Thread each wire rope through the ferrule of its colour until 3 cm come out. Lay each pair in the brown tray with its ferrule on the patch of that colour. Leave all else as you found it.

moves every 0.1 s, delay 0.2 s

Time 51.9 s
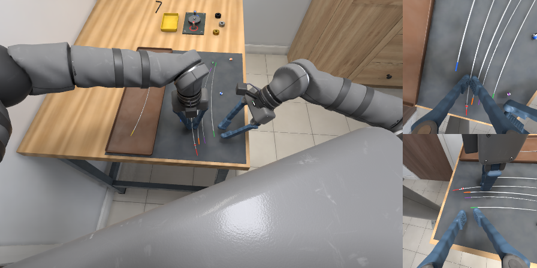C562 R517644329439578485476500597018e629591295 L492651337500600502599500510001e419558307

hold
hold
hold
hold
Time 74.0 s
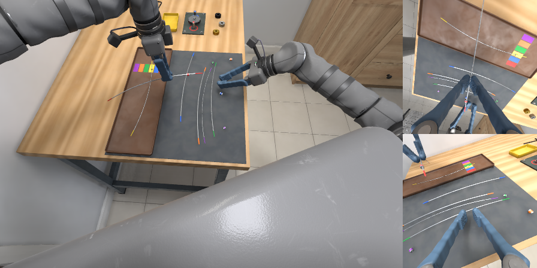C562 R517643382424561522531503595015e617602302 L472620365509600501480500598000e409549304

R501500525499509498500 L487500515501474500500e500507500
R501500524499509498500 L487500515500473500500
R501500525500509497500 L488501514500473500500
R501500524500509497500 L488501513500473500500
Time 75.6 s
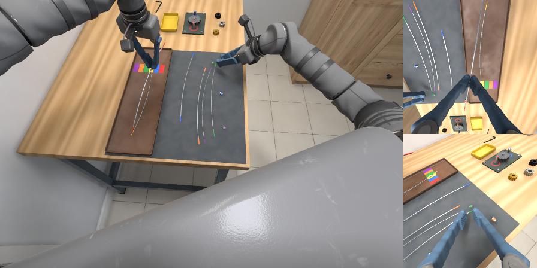C562 R518642408441569541557500582015e606603314 L460620378502600509403500523000e411553304

hold
hold
hold
hold
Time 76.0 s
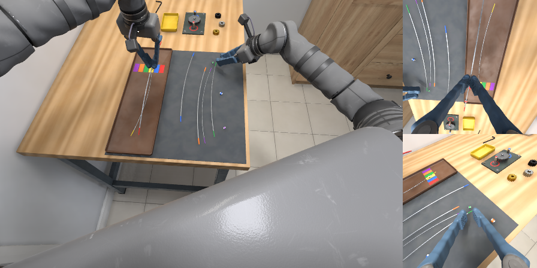C562 R519642409441569541557500582015e606603314 L460620378501600509401500517000e411553304

hold
hold
hold
hold
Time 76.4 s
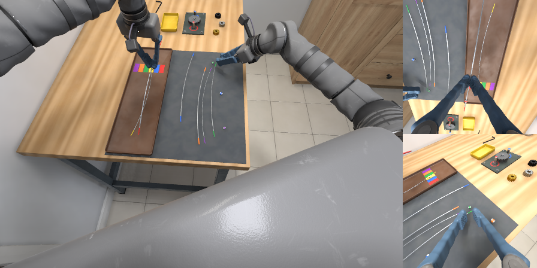C562 R519642409441569541557500582015e606603314 L460620378501600509401500517000e411553304

hold
hold
hold
hold
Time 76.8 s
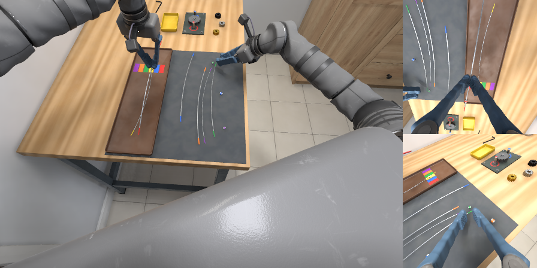C562 R518642409441569541557500582015e606603314 L460620378501600509401500517000e411553304

hold
hold
hold
hold
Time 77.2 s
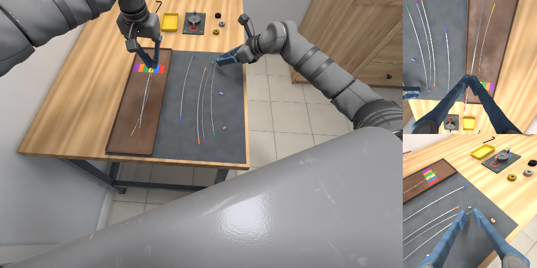C562 R519642409441569541557500582015e606603314 L460620378501600509401500517000e411553304

hold
hold
hold
hold
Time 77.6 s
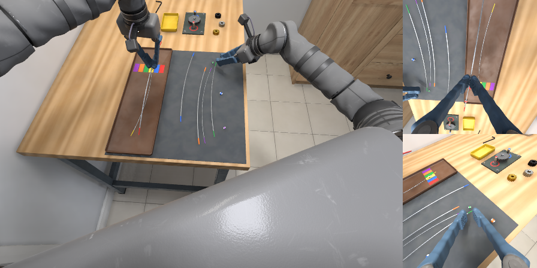C562 R519642409441569541557500582015e606603314 L460620378501600509401500517000e411553304

hold
hold
hold
hold
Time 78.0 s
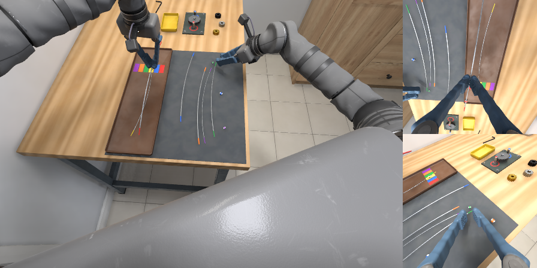C562 R519642409441569541557500582015e606603314 L460620378501600509401500517000e411553304

hold
hold
hold
hold
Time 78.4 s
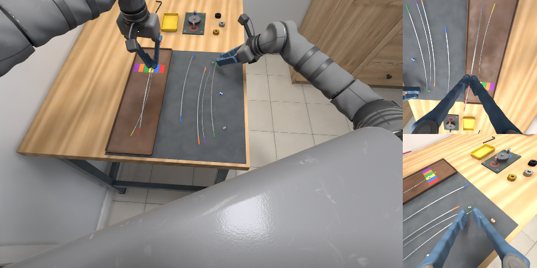C562 R519642409441569541557500582015e606603314 L460620378501600509401500517000e411553304

hold
hold
hold
hold
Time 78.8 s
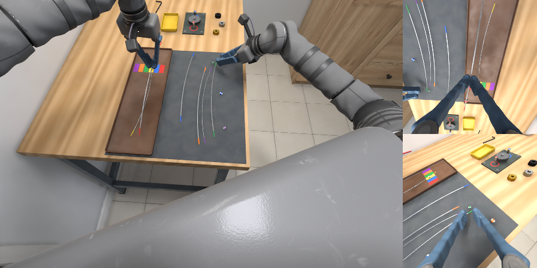C562 R519642409441569541557500582015e606603314 L460620378501600509401500517000e411553304

hold
hold
hold
hold
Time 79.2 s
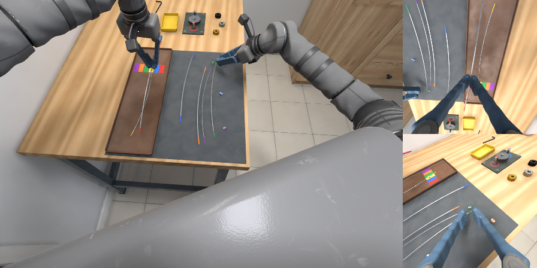C562 R519642409441569541557500582015e606603314 L460620378501600509401500517000e411553304

hold
hold
hold
hold
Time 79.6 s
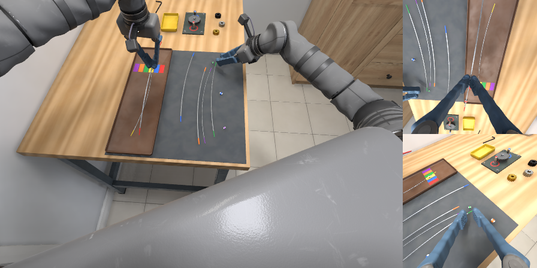C562 R519642409441569541557500582015e606603314 L460620378501600509401500517000e411553304

hold
hold
hold
hold
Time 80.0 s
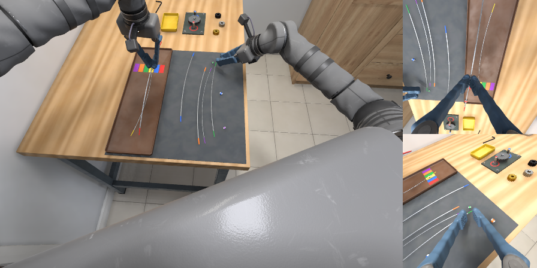C562 R519642409441569541557500582015e606603314 L460620378501600509401500517000e411553304

hold
hold
hold
hold
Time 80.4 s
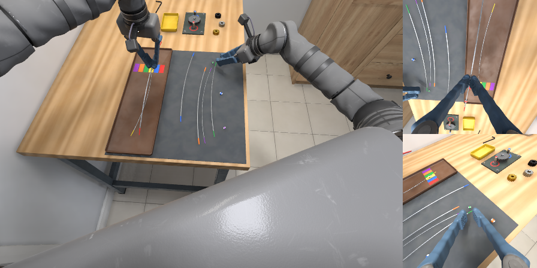C562 R519642409441569541557500582015e606603314 L460620378501600509401500517000e411553304

hold
hold
hold
hold
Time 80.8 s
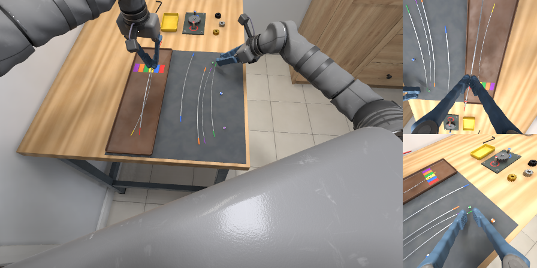C562 R519642409441569541557500582015e606603314 L460620378501600509401500517000e411553304

hold
hold
hold
hold
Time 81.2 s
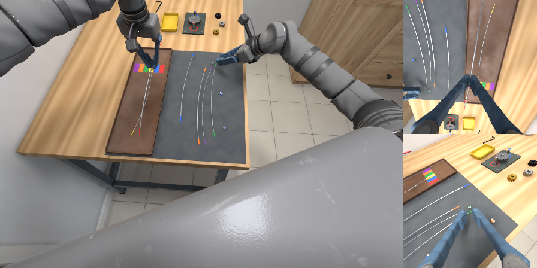C562 R519642409441569541557500582015e606603314 L460620378501600509401500517000e411553304

hold
hold
hold
hold
